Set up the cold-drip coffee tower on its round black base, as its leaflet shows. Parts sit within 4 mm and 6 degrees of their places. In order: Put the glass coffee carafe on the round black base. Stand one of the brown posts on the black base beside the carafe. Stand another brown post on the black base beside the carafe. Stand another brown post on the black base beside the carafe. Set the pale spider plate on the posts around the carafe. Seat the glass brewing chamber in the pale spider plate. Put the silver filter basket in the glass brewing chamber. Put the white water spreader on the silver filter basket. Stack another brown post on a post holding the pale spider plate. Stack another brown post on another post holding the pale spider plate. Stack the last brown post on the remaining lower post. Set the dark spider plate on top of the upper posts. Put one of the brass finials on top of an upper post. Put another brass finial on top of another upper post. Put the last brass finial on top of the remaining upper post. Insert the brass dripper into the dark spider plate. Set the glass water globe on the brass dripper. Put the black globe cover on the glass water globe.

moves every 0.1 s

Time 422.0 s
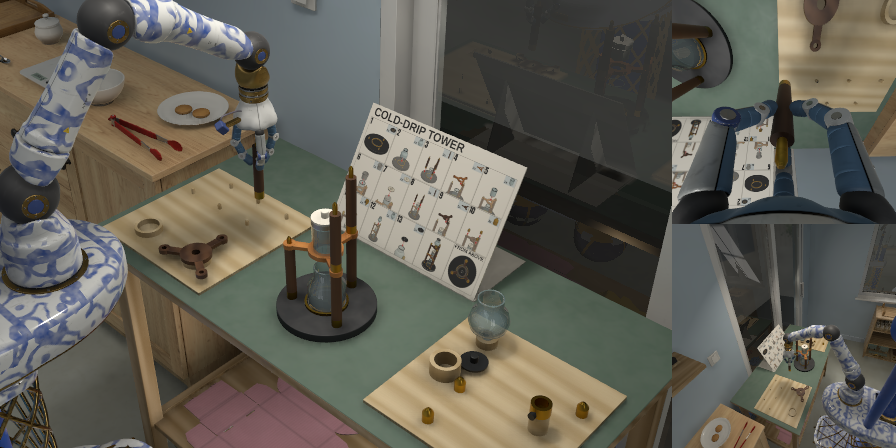C535 R456754666500600500470500595016t500483646i514508646m487508646e400657620

R520485448
R520486447
R520487447
R520488448
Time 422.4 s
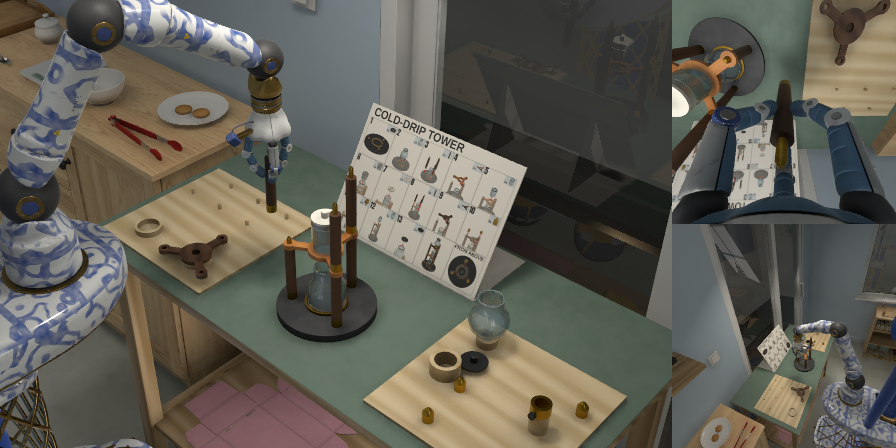C535 R465748644500600501470499595016t500483646i514508646m487508646e399653610

R520489448
R517491453
R514494460
R510498472
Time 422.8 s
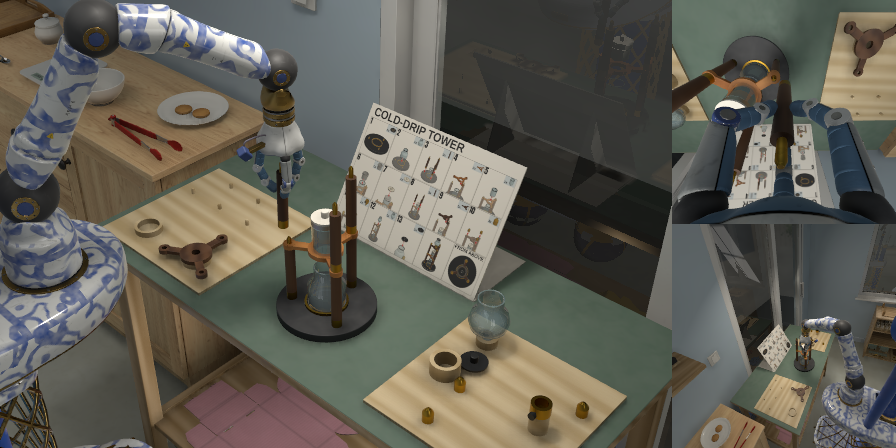C535 R471745625500600501470499596016t500483646i514508646m487508646e399653604

R507501482
R503501492
R501500498
hold
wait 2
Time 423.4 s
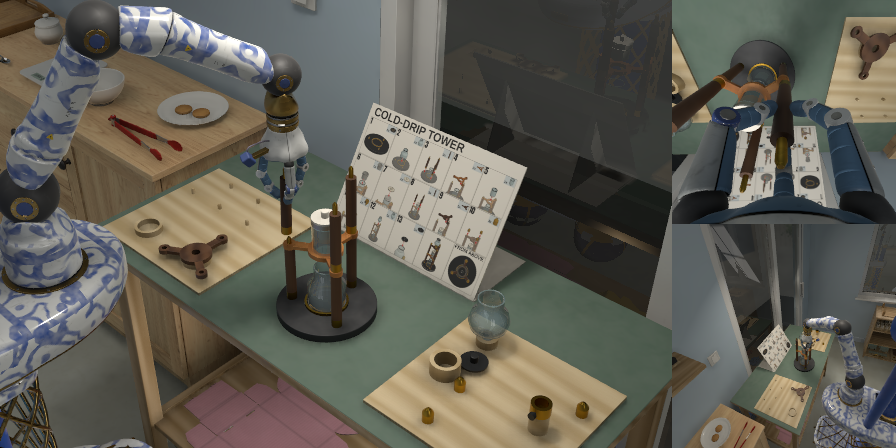C535 R473745622499600500470500596016t500483646i514508646m487508646e400653602

R500501501499500499500
R501503502498500498500t500515492i482488489
R501504503498500498500
R501505502
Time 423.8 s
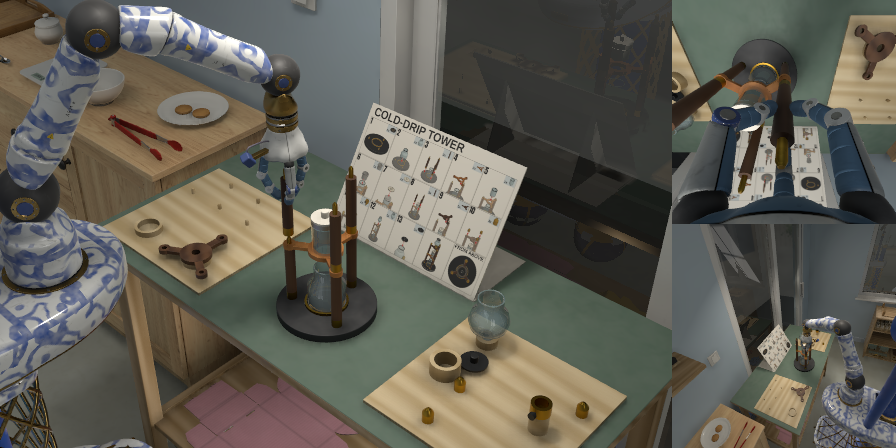C535 R473746623502600498470502596016t500483646i514508646m487508646e400653603

R501505501499500499500
R500505501
R500505501
R500504500
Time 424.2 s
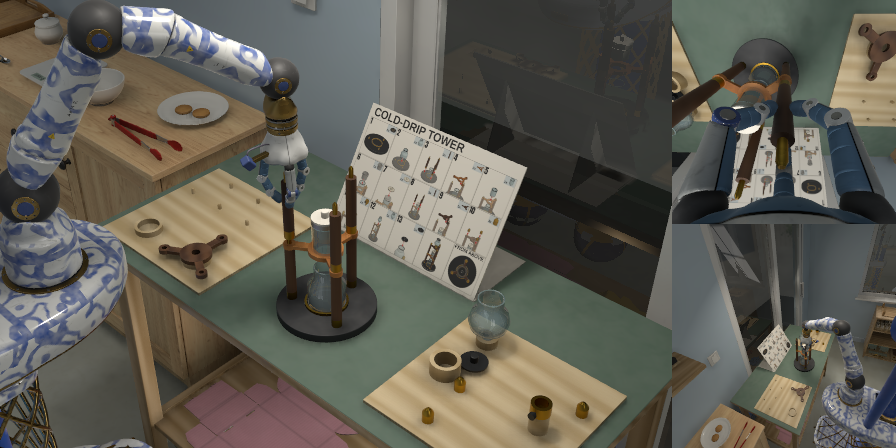C535 R473749624502600497470503595016t500483646i514508646m487508646e401654604

R500504500
R500505500
R500505500
R500505500
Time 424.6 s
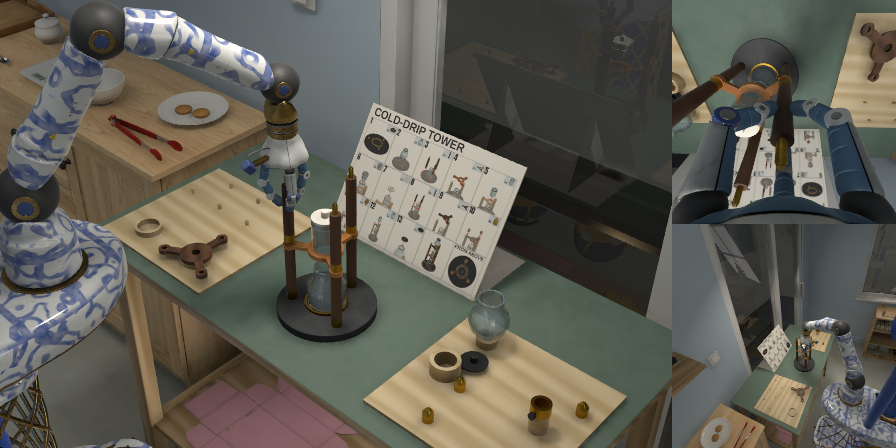C535 R473751624502600497470503595016t500483646i514508646m487508646e402654604

R500504500
R500504500
R500504500
hold
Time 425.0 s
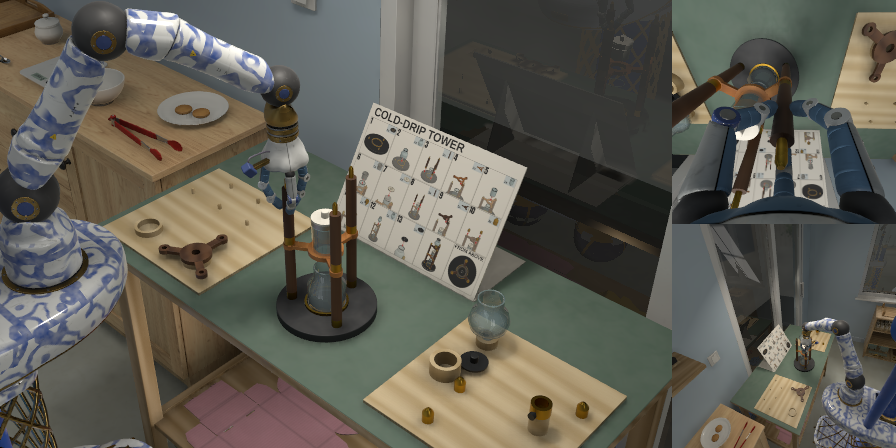C535 R473752624502600497470503595016t500483646i514508646m487508646e402654604

R500499500
hold
hold
R500500500
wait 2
Rt500510495i487492493m513492493
Rt500503499i496497498m504498498
Rt500499500i501500500m499500500
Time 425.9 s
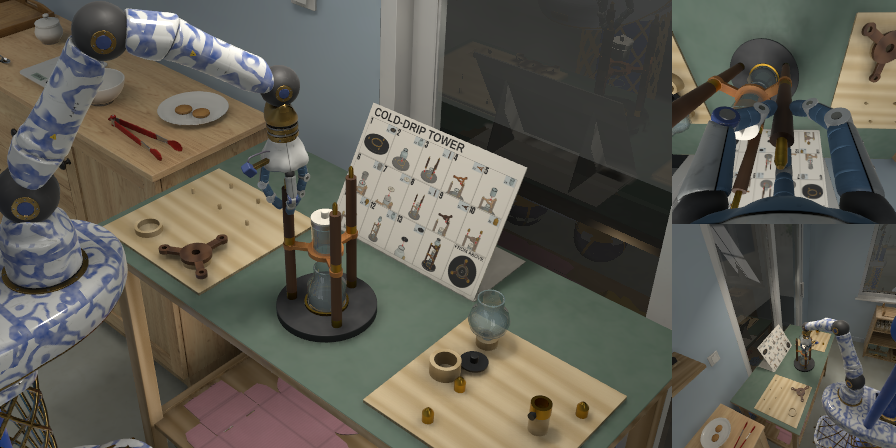C535 R473752624502600497470503595016t500483646i514508646m487508646e402654604

Rt500499500i501501500m499501500
Rt500499500i501501500m499501500
hold
R500499500t500498500i502501500m498501500
R500493500t500495500i505502500m495503500
R500483500i505502500m495503500
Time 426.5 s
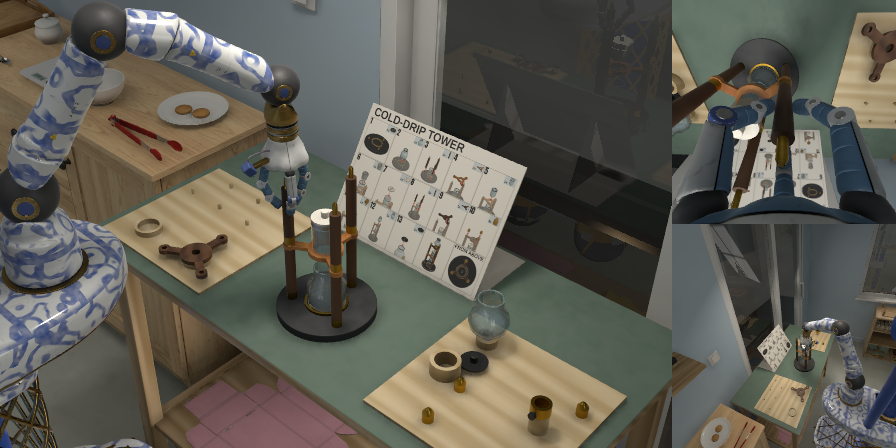C535 R474751624502600497470503595025t500479646i518510646m483510646e402654604

R500470500
R500461500t500498500i503502500m497502500
R497460502500502500500t500493500i507504500m493504500
R492466505500504500500t500487500i511507500m488506500
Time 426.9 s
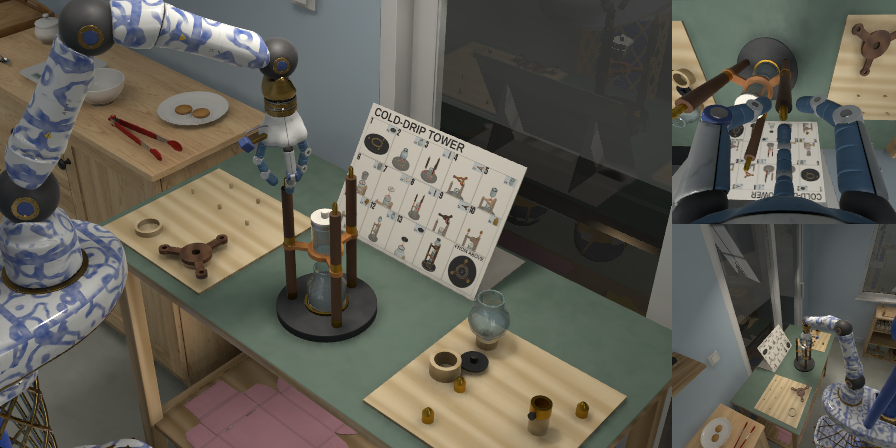C535 R473737624503600498472503596036t500474646i523513646m478513646e397651603

R483481512500506500500t500484500i514509500m485508500
R473498518500508501500t500483500i515509500m484509500
R466513523500511501500t500486500i513508500m487508500
R463523525500514501500t500491500i509505500
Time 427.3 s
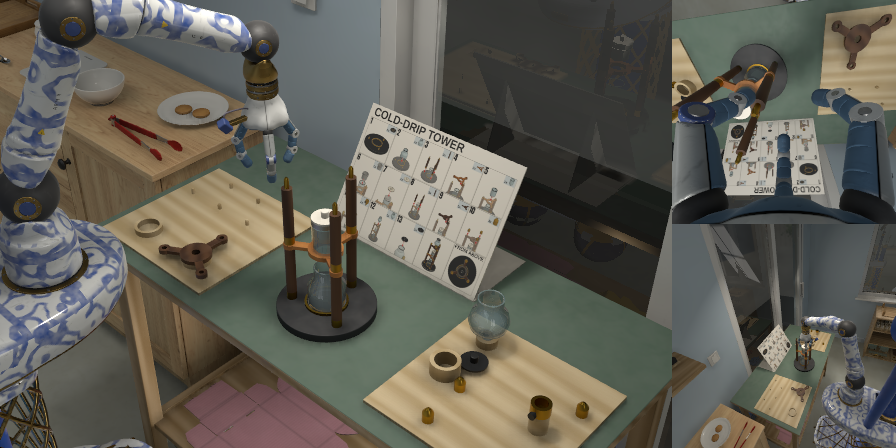C535 R463734630503600497483503599076t500453647i539523646m460523646e389648604

R463529525501517501500
R465532523501518501500m498501500
R466534521501518501500
R469534520501518501500
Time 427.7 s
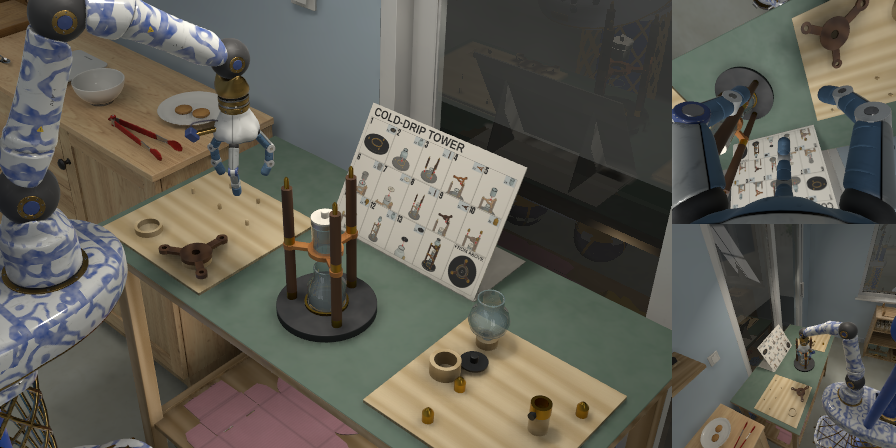C535 R448748640502600498508502600085t500449647i544525646m456525646e385647606

R471534519501519500500
R471535519500519500500
R472536518500518501500
R472539518501518501500
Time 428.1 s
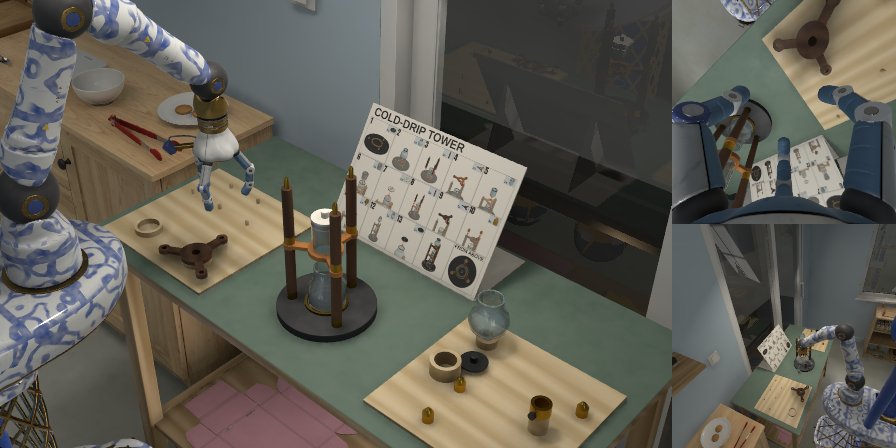C535 R436763648501600498534502594085t500449647i544525646m456525646e386648612

R473541517501518500500
R474543517501518500500
R476544516501516500500
R479544514501514500500
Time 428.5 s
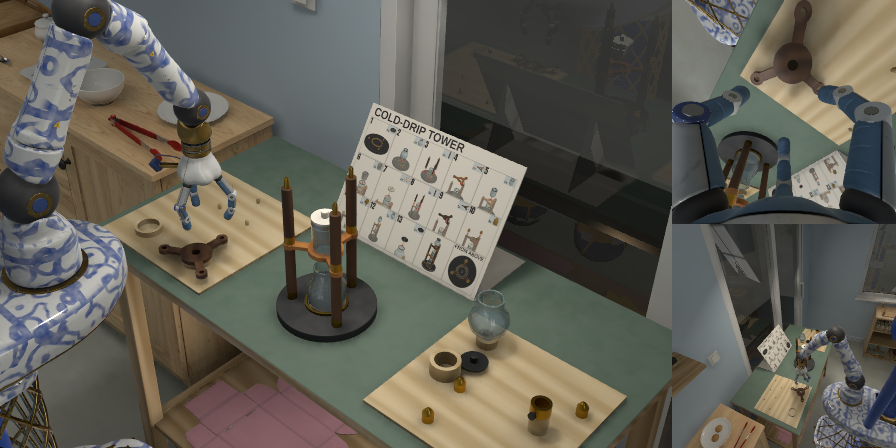C535 R425781655500600499557501582085t500449647i544525646m456525646e391653622

R483541510501511500500
R489534507501508500500
R495524503501505500500
R498514501501503500500
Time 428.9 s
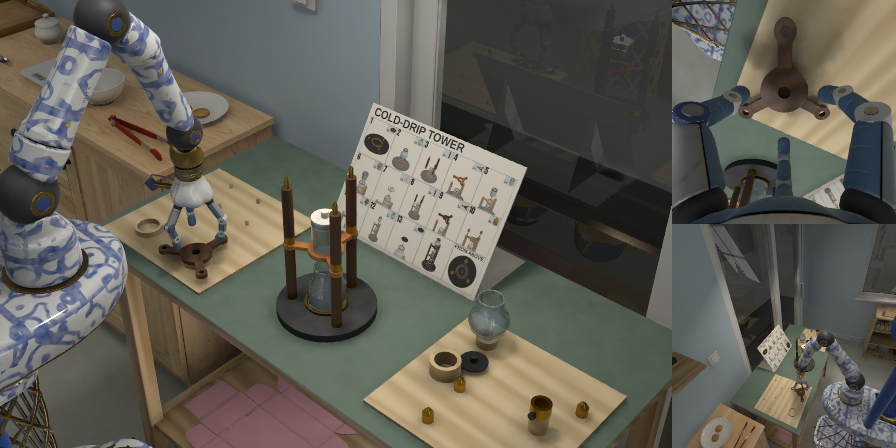C535 R420796659500600499567501574085t500449647i544525646m456525646e395660632

R499506500
hold
R500500500
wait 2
R500501500
